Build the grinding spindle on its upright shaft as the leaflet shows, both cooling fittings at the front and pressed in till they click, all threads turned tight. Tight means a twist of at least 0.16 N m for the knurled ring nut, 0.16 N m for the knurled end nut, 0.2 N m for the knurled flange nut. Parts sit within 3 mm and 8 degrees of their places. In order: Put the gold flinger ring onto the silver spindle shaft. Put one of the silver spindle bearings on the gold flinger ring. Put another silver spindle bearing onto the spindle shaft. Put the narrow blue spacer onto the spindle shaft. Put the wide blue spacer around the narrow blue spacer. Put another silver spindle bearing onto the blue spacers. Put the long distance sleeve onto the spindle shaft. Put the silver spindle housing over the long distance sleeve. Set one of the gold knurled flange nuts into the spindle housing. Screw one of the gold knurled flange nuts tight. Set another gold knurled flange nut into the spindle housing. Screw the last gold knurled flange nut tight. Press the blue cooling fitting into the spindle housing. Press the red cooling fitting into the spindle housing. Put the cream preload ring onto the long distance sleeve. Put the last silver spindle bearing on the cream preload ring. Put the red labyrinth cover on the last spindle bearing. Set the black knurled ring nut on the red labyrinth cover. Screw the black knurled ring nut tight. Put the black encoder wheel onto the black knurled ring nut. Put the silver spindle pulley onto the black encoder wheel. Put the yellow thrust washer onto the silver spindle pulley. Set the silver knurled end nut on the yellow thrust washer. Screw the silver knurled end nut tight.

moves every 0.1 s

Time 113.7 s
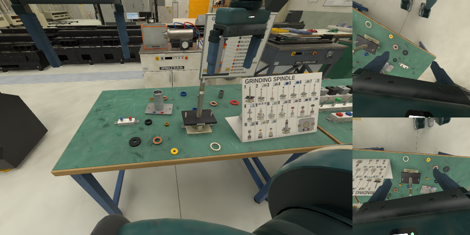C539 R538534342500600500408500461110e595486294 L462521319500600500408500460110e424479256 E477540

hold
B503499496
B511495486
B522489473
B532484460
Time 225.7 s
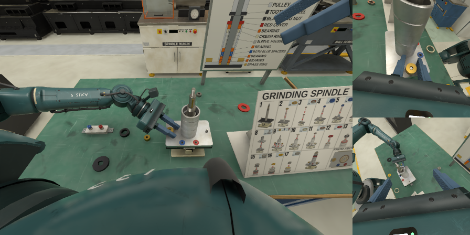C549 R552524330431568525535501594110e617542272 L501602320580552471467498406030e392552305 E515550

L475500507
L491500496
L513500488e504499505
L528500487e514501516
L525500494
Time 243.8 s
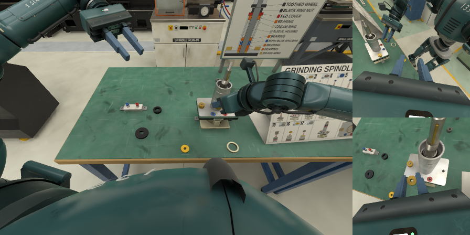C549 R539583337470573561589498546025e620540269 L476542340563553443434498425034e398534313 E515550

R549511505500494500500e526498461
R547516513500496500500
R544518518
R539518519500498500500
R525516517
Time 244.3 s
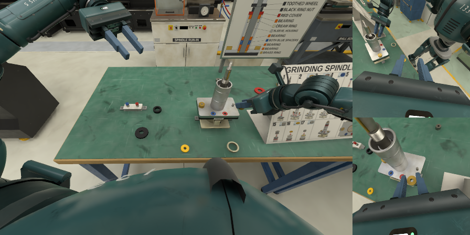C549 R563591345466574558586499552025e629541255 L476541340563553443434499425034e398534313 E515550

R512511513
R504507508
R502504504
hold
hold
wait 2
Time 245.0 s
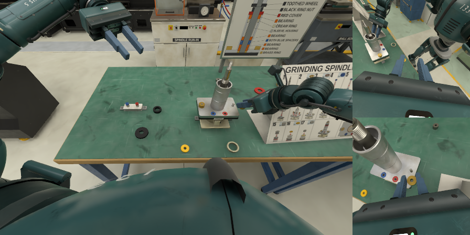C549 R565594348466573559586499552025e628542256 L476542340563553443434498425034e399534313 E515550

hold
R495499510499500501490
R489499519
R488500520
R492501515
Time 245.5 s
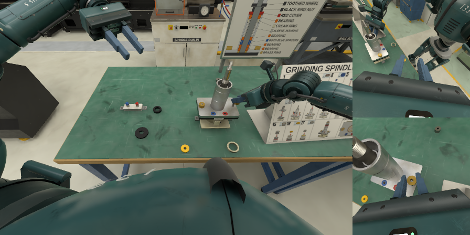C549 R561594354465574558585500552024e625543262 L476542340563553443434498425034e399534313 E515550

R496503508
R499505502
R500507500
R500508500
R500509500
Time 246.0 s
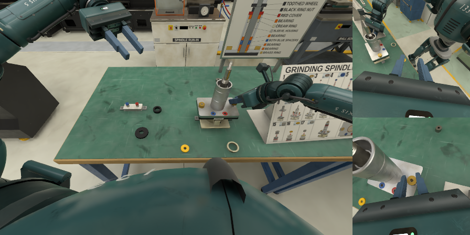C549 R560598356465574558586500552024e623544264 L476542340563553443434498425034e399534313 E515550

R500509499e499501501
R500506499e500498500
R500502500e500499500
hold
hold
R500501500500500500510
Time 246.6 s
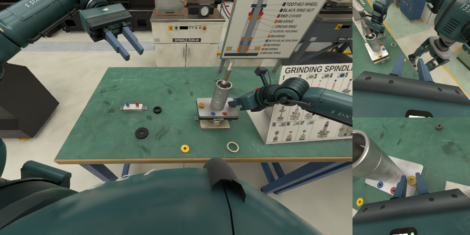C549 R560600356465574558586500552024e623545264 L476542340563553443434498425034e398534313 E515550

R500501500500500500504
hold
hold
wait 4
R500500501
hold
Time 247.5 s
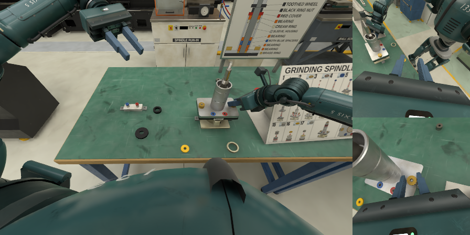C549 R560600356465574558586500552028e623545265 L476542340563553443434498425034e398534313 E515550

hold
hold
R501502500506505503500
R502504500511509506500
R504503500508506505500
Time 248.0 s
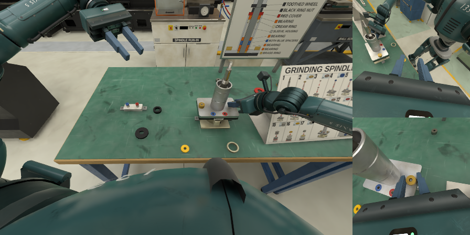C549 R560601356466567566589500546028e624548262 L476542340563553443434498425034e398534313 E515550

R505501503
R502500511
R497500516
R494499510
R493499499
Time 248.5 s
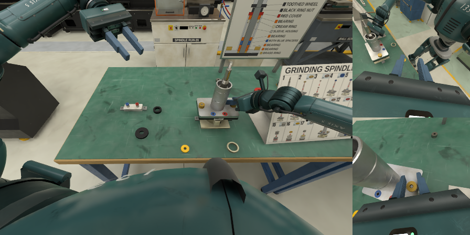C549 R558601360466565568589500545028e622550264 L476542340563553443434498425034e398534313 E515550

R499500484
R509500476
R511500483
R510500499
R502501517
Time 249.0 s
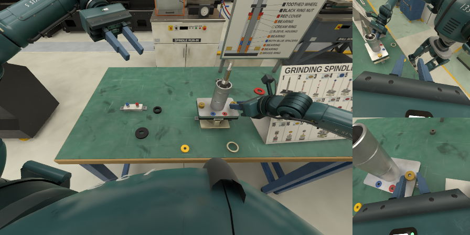C549 R561601355465564568589501545030e626550258 L476542340563553443434499425034e399534313 E515550

R493501526e487498523
R490500518
R492499502
R499499484
R509500475
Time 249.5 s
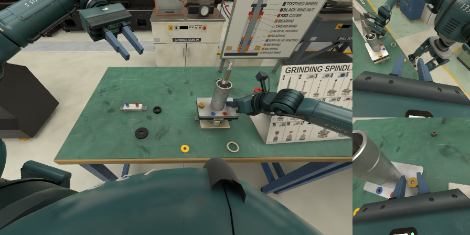C549 R559601356466565568590500544029e623550262 L476542340563553443434498425034e398534312 E515550

R512500483
R510500499
R501500516
R492500526
R490500518
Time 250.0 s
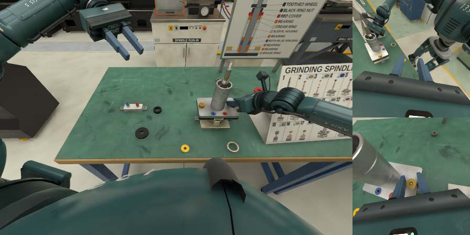C549 R559601360465565568589501545029e623550262 L476542340563553443434499425034e399534313 E515550

R492500502
R499500484e506498491
R509499476
R511499483
R510500499
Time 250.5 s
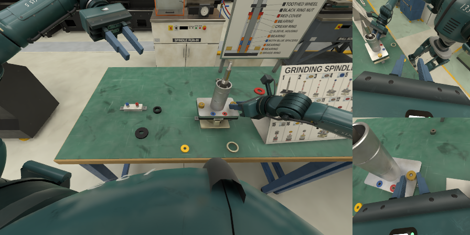C549 R561601354466564568589500545028e626549258 L476542340563553443434499425034e398534313 E515550

R502501516
R492500526
R490500519
R492499502
R499500484
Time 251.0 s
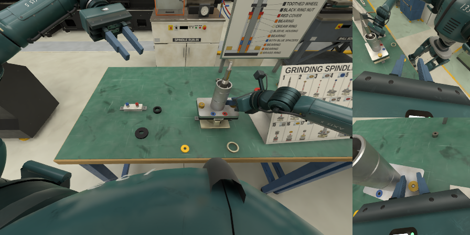C549 R558601359466565568589500545029e622550264 L476542340563553443434498425034e398534313 E515550

R509500475
R512500483
R510500499e503495496
R501500516e494496512
R493500526e488499521
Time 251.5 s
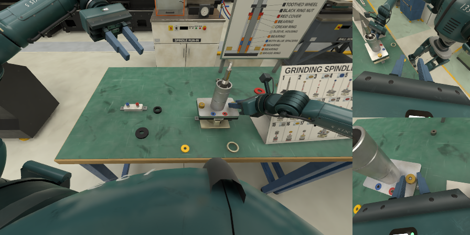C549 R560601357465565568589501545029e625549260 L476542340563553443434499425034e399534313 E515550

R490500519e489500518
R492500503
R499500484
R509499475
R511500483
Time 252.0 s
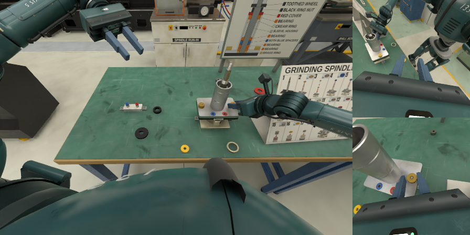C549 R560601354466564568590500545029e625550260 L476542340563553443434498425034e398534313 E515550

R510500499
R502500516
R493500526
R490500518
R492499502
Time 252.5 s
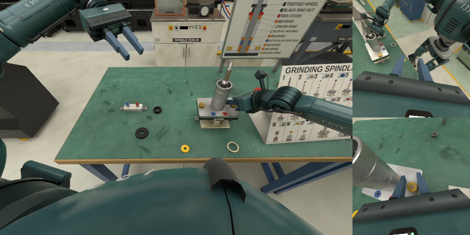C549 R558601360466565568589500545028e622550264 L476542340563553443434498425034e398534312 E515550

R499500484
R509500476
R512500483e510495484
R510500498e504493495
R501500516e494496512
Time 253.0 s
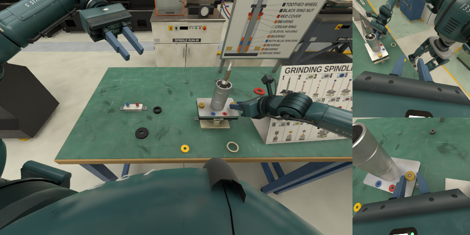C549 R561601355465564568589501545029e626549258 L476542340563553443434499425034e399534313 E515550

R492500526
R491500518
R492500502
R498500484
R508499475
